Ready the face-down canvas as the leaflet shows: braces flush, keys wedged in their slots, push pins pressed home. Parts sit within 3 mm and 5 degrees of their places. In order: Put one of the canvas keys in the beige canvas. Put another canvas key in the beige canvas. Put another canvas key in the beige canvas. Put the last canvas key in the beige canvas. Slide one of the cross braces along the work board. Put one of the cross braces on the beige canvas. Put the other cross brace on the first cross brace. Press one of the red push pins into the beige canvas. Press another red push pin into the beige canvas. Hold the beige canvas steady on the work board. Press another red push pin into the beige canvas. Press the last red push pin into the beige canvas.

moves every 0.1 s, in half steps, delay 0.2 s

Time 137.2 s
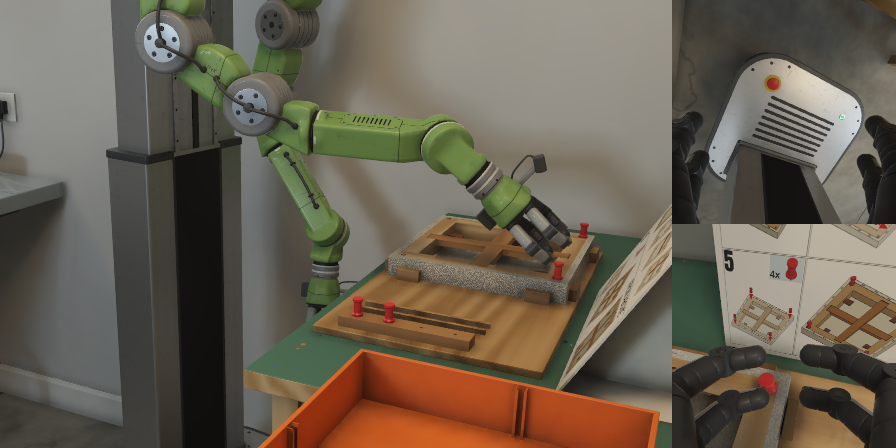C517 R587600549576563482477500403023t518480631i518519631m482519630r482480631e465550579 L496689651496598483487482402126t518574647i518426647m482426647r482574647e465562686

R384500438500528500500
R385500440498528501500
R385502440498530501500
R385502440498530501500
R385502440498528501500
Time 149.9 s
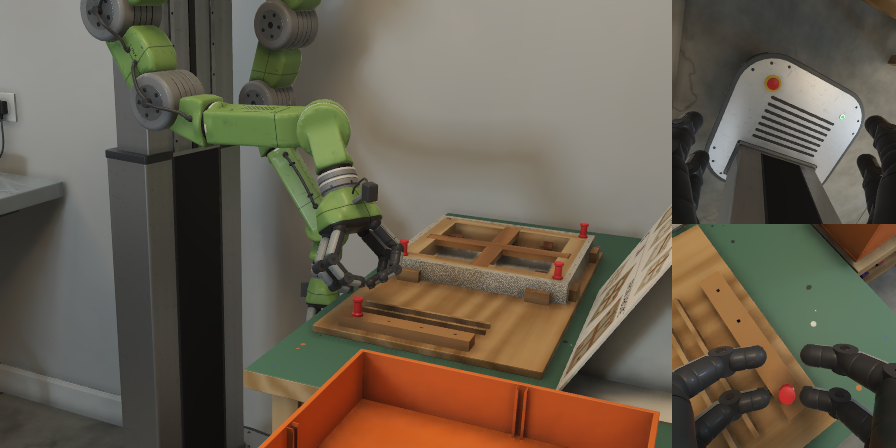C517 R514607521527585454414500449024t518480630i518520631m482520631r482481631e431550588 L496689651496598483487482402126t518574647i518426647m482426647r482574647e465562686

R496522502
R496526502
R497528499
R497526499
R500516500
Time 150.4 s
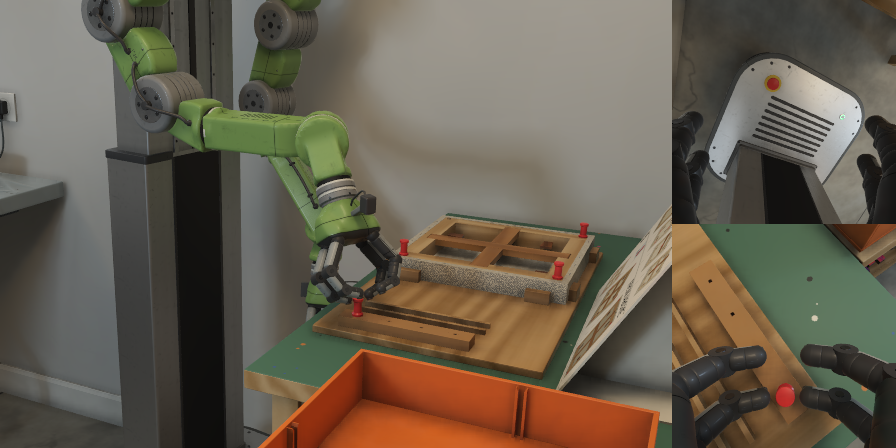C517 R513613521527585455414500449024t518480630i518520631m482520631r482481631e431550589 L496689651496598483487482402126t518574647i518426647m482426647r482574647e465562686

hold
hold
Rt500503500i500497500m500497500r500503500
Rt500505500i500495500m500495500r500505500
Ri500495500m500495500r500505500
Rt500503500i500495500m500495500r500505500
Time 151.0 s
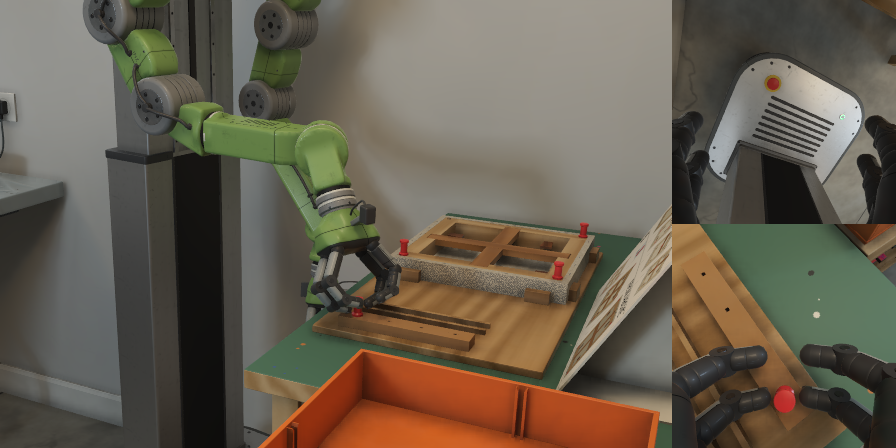C517 R514615521527585455414500449021t518482630i518519631m482518631r482482631e431551588 L496689651496598483487482402126t518574647i518426647m482426647r482574647e465562686

Rt500503500i500495500m500495500r500505500
Rt500503500i500495500m500495500r500505500
Rt500503500i500495500m500499500r500500499
Rt500504500i500495499m500500499r500500499
Rt500504500i500494499
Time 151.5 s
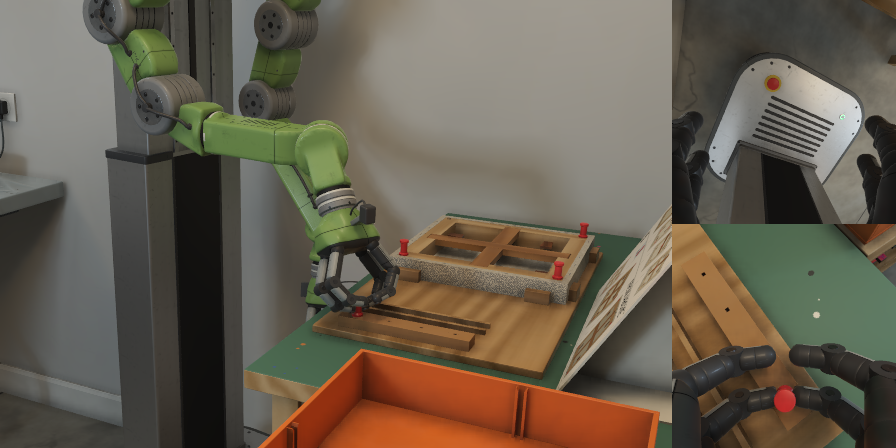C517 R514615521527585455414500449006t518488631i518510631m482513632r482488631e431551588 L496689651496598483487482402126t518574647i518426647m482426647r482574647e465562686

Rt500504500i500495500
Rt500504500
Rt500504500
Rt500500499i500498498m500498499r500502499
Rt500500498i500496497m500496498r500503498
hold
Rt500502499i500496498m500496499r500504499
hold
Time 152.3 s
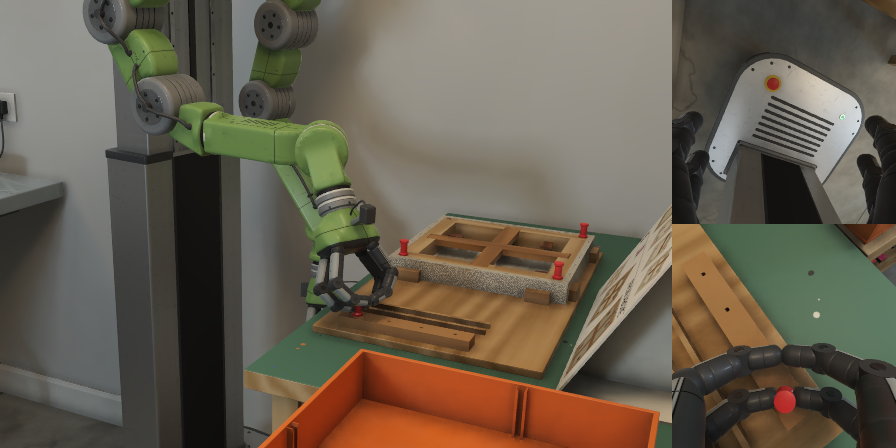C517 R514615521527585455414500449000t518492630i518505630m482512630r482488630e431551588 L496689651496598483487482402126t518574647i518426647m482426647r482574647e465562686

R498496501
R498480501
R500460500t500502499
R501440502
R504432509500496500500
R515442533500488500500
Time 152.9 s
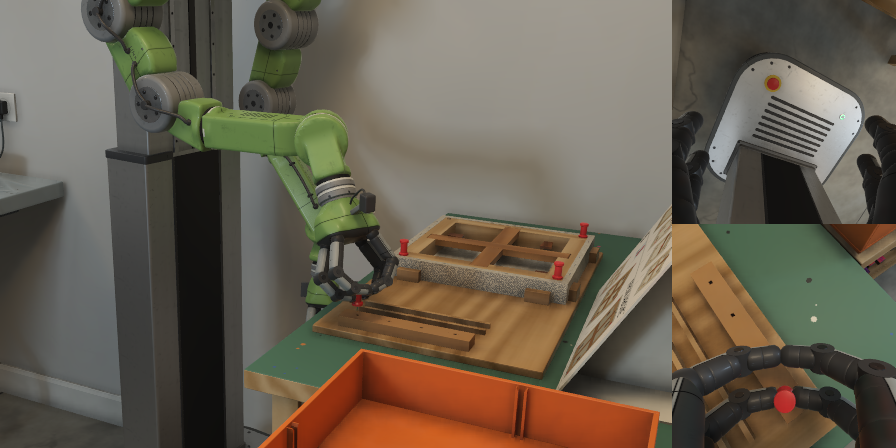C517 R513608521527585454414500449000t518492631i518505630m482512631r482488631e430550589 L496689651496598483487482402126t518574647i518426647m482426647r482574647e465562686

R528460560498478501500
R542480588500468500500
R551494607500460500500
R555500616501458502500
R556502617503456501500
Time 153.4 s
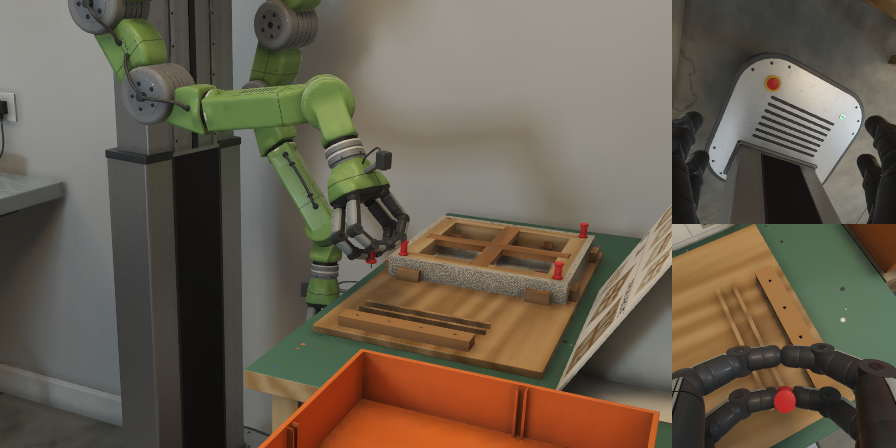C517 R522598539537584461427500431000t518492631i518505630m482512631r482488631e426547589 L496689651496598483487482402126t518574647i518426647m482426647r482574647e465562686

R557502619502454499500
R554502618502454499500t500501499
R552500619502456499500i500497498
R551500622502456499500
R548500623502456499500
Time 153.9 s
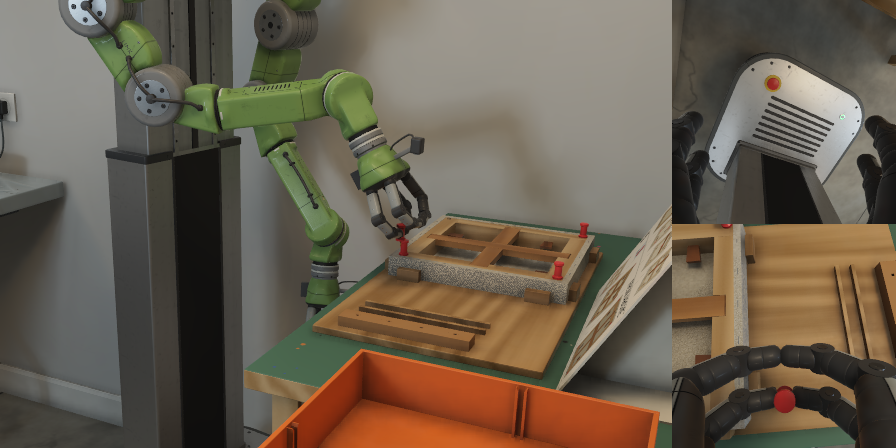C517 R537599571548585478459499409000t518492630i518504630m482512631r482488631e430547586 L496689651496598483487482402126t518574647i518426647m482426647r482574647e465562686

R543500623503454501500
R540500625503454501500i500498499
R537500624502454499500
R537500624502456499500
R537500624503456501500
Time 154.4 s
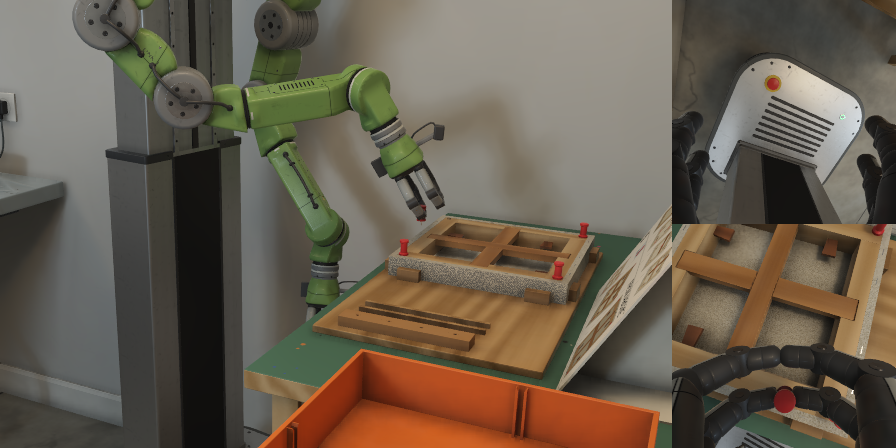C517 R547599600553585496494499400000t518492630i518504630m482512631r482488631e438548586 L496689651496598483487482402126t518574647i518426647m482426647r482574647e465562686

R535500625503456501500
R535502621504456498500
R532510604502462499500
R527516585502470499500
R524526560503480501500
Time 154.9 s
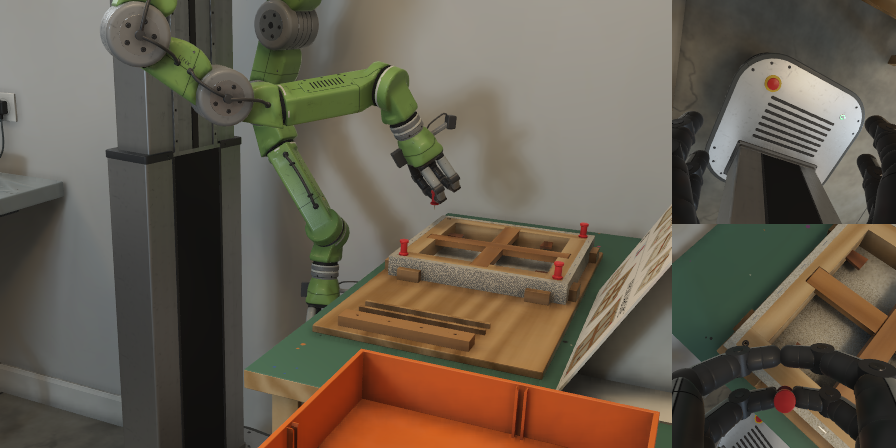C517 R557599633550585517532499405000t518492630i518504630m482512631r482488631e452548593 L496689651496598483487482402126t518574647i518426647m482426647r482574647e465562686

R520534537502488499500
R511524515502494499500
R504510503
hold
hold
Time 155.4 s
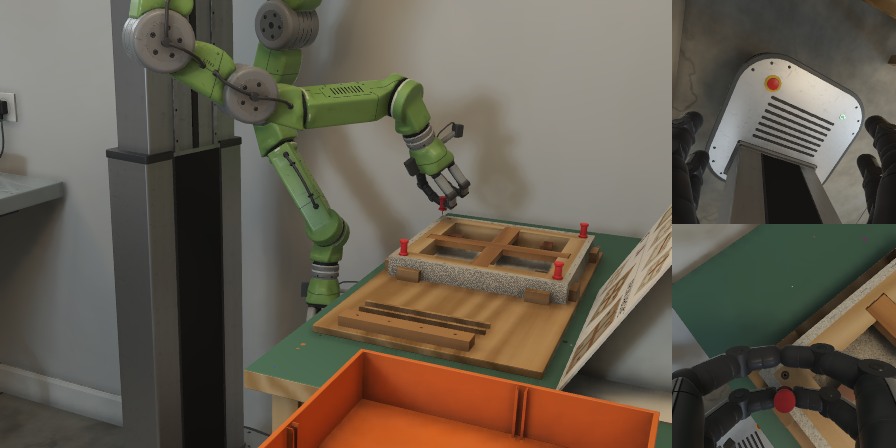C517 R562606645547585524545500410000t518492630i518504630m482512631r482488631e462547598 L496689651496598483487482402126t518574647i518426647m482426647r482574647e465562686

hold
hold
R508500503
R517502507
R518504509
R512506507
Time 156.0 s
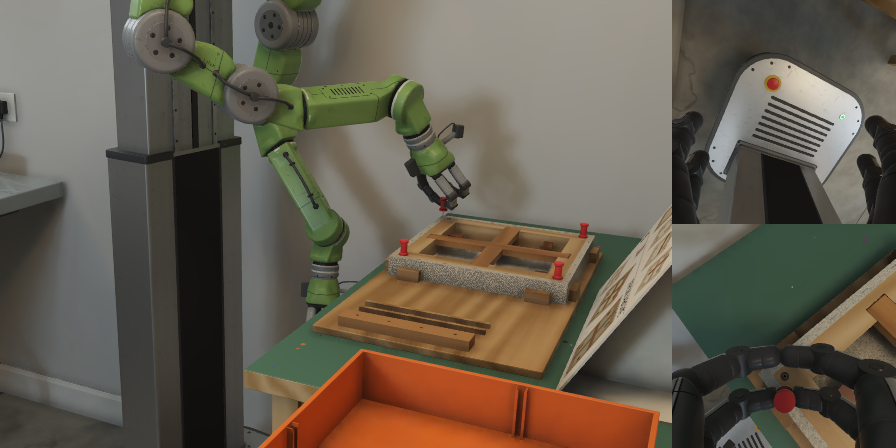C517 R563606645548585524545500410000t518492630i518504630m482512631r482488631e464547599 L496689651496598483487482402126t518574647i518426647m482426647r482574647e465562686

R506504504t500501499
R500504500
R496506497
R496508497
R499510498
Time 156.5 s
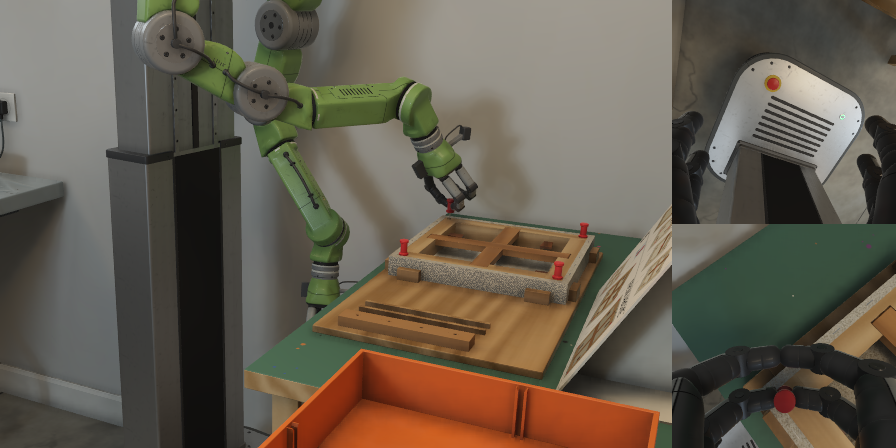C517 R566607647547585524545500410000t518491630i518504630m482512631r482488631e466547600 L496689651496598483487482402126t518574647i518426647m482426647r482574647e465562686

R500508500
hold
R497506499
hold
hold
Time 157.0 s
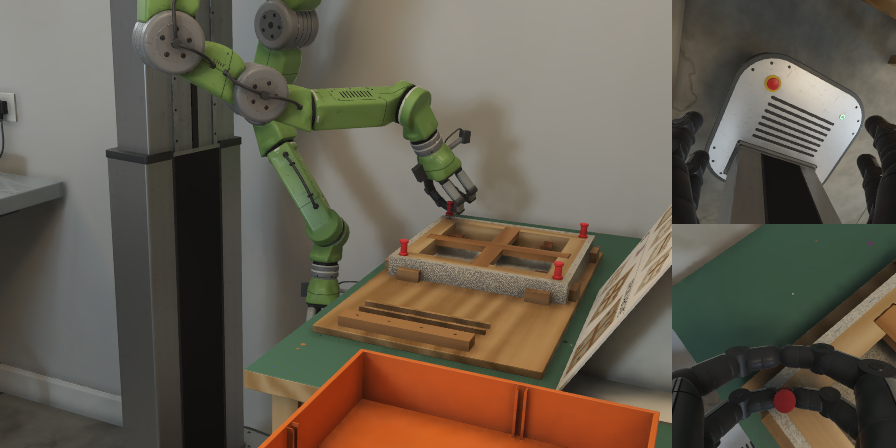C517 R566609647548585524544500410000t518491630i518504630m482512630r482488630e466547600 L496689651496598483487482402126t518574647i518426647m482426647r482574647e465562686

R496510497
R496516497
R495522498
R495524498
R495528498
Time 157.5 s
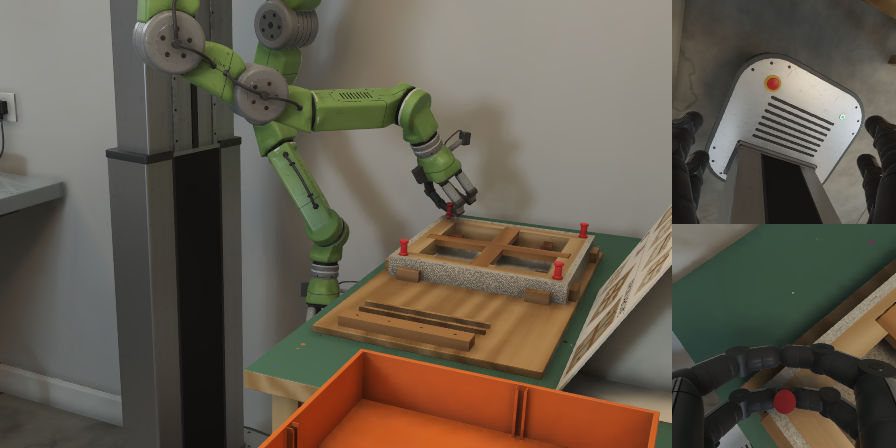C517 R566610647548585524544500410000t518491630i518504630m482512630r482488630e466547600 L496689651496598483487482402126t518574647i518426647m482426647r482574647e465562686

R494532496
hold
R494526496m500496500
hold
hold
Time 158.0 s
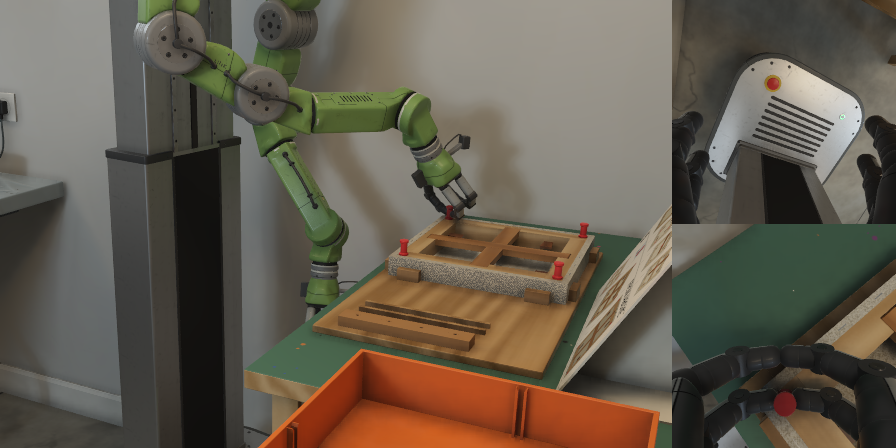C517 R566612647548584524545500410000t518491630i518504630m482513629r482488629e467547600 L496689651496598483487482402126t518574647i518426647m482426647r482574647e465562686

R496512497
R497502499500500500500
R500500500t500498500i500502500m500499501r500500501
R500498500t500493500i500510500m500504501r500496501
Rt500489501i500515500m500507501r500493501
Rm500507501r500493501
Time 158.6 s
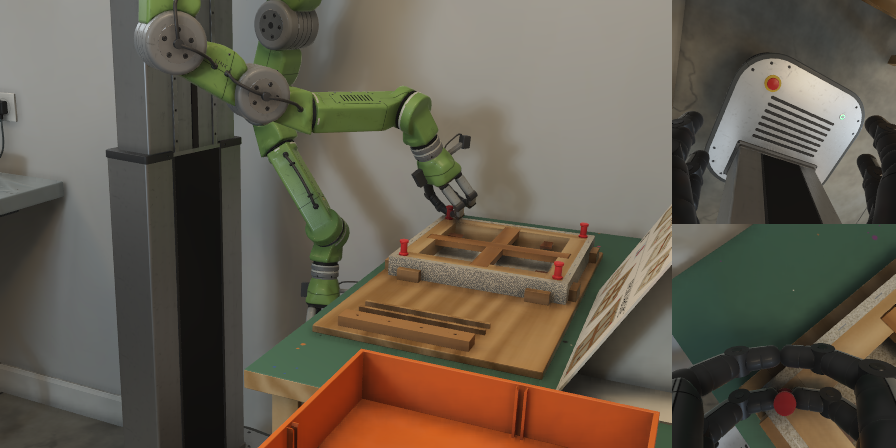C517 R566611647547585524545500410000t518490630i518505630m482513630r482488630e467547600 L496689651496598483487482402126t518574647i518426647m482426647r482574647e465562686

Rt500495500
Rt500499500r500498500
hold
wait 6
R498472496t500495500i500505500m500505500r500495500
R497446495501500497500t500489501i500510500m500510500r500489500
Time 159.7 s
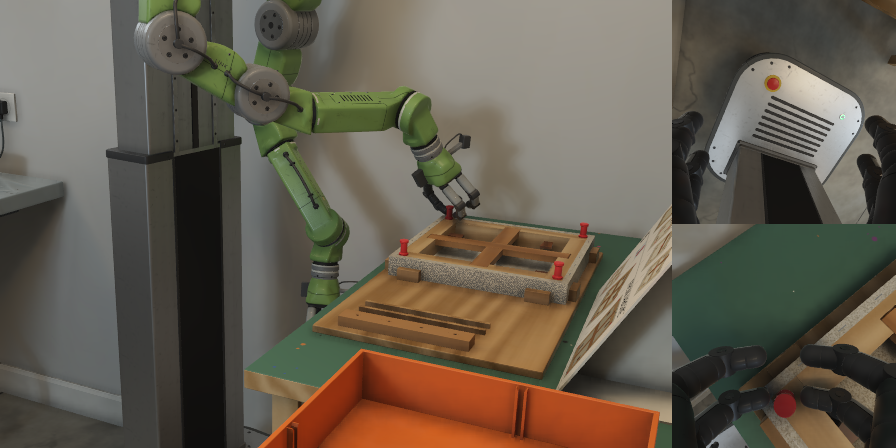C517 R566611647548585524545500410023t518480631i518520630m482520631r482481631e467547600 L496689651496598483487482402126t518574647i518426647m482426647r482574647e465562686

R498440487503500496500t500486504i500515505m500515505r500484505
R497450479504500494500t500487507i500514508m500514508r500486508
R499454474504500494500
R498458472504500494500m500504503
R500458471503500492500t500498502r500499501
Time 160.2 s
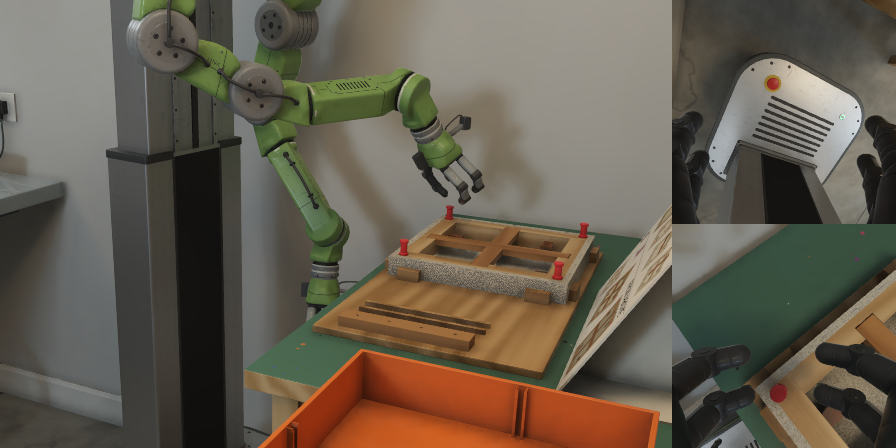C517 R566599644551582525545500410055t518464637i518536636m482536637r482464637e463546597 L496689651496598483487482402126t518574647i518426647m482426647r482574647e465562686

R499458474503500492500
R501458473503500492500t500499500
R501458473504500494500t500500499
R498458472504500494500
R498458472503500492500e486504489
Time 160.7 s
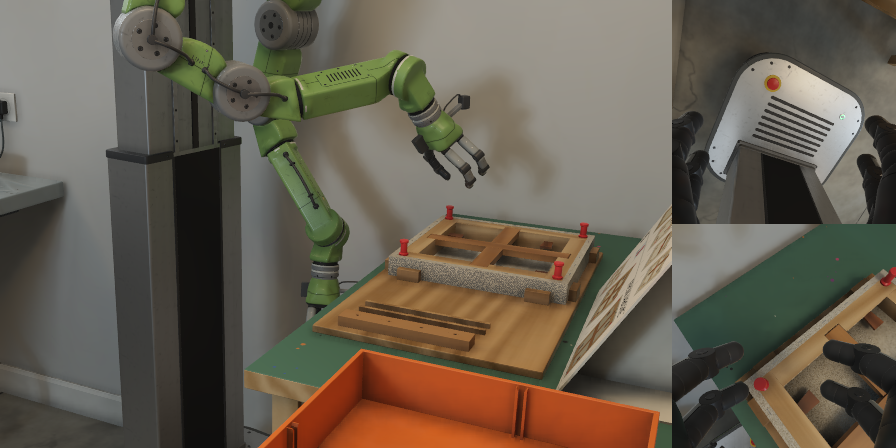C517 R566589638556578528545500410060t518462639i518538638m482538639r482462639e459546594 L496689651496598483487482402126t518574647i518426647m482426647r482574647e465562686

R499458474505500491500e486504489
R499462474504500494500e489500490
R499474485503500496500e496498495
hold
hold
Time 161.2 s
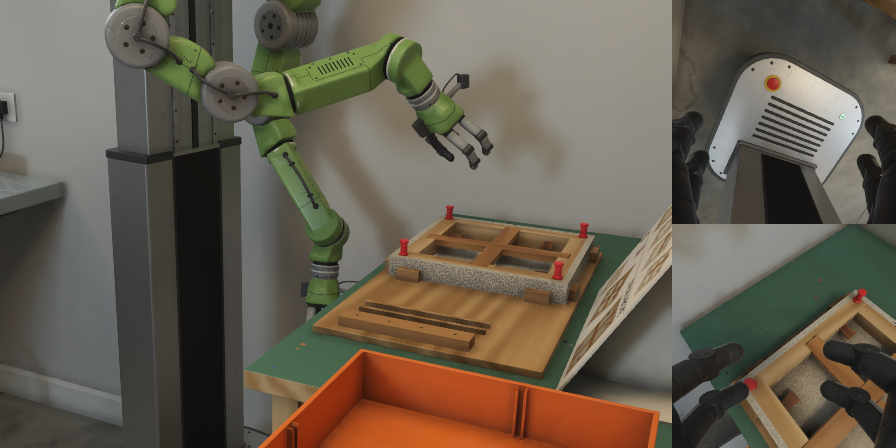C517 R566577630561573531545500411060t518462638i518538638m482538639r482462639e455546591 L496689651496598483487482402126t518574647i518426647m482426647r482574647e464563687

hold
hold
hold
hold
hold
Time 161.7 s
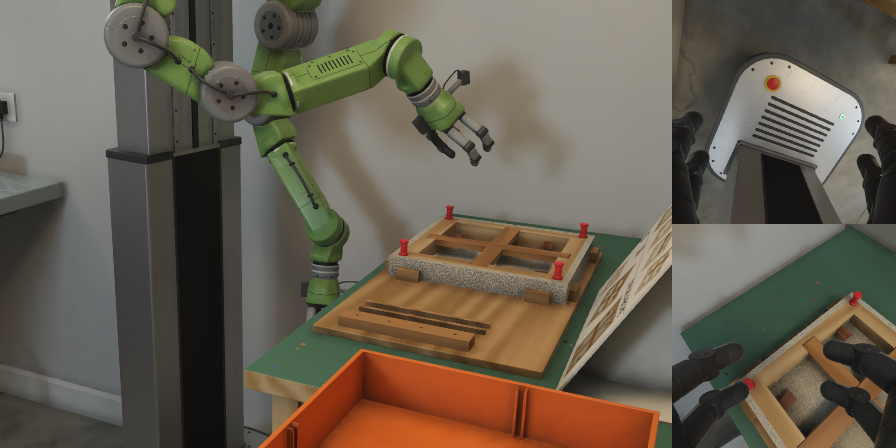C517 R566577630561573531545500411060t518462638i518538638m482538639r482462639e455546591 L496689651496598483487482402126t518574647i518426647m482426647r482574647e464563687

hold
hold
hold
hold
hold
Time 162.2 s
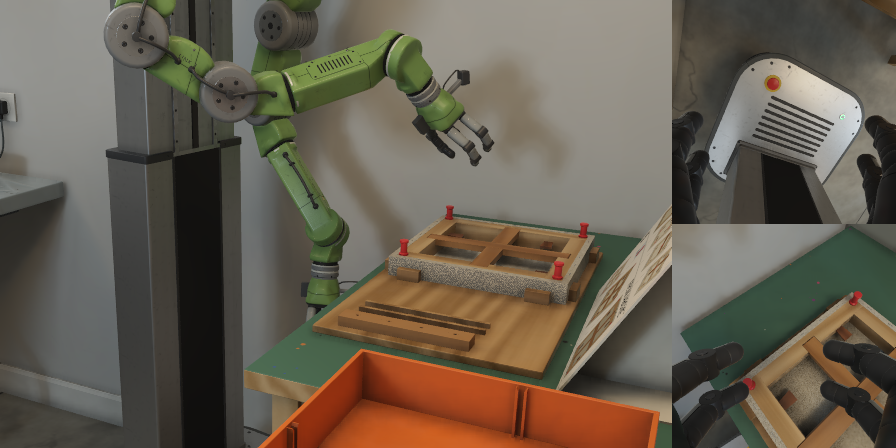C517 R566577630561573531545500411060t518462638i518538638m482538639r482462639e455546591 L496689651496598483487482402126t518574647i518426647m482426647r482574647e464563687

done
